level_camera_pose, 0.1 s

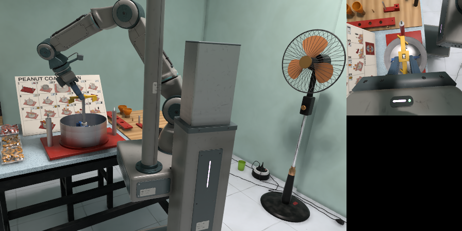R -391 262 1065, 40 87 27, 56 0 -83, 27. Base. Camera 489, 2 29 96, 100 -7 0
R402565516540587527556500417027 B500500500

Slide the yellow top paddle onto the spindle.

R402572516540587527556500417017
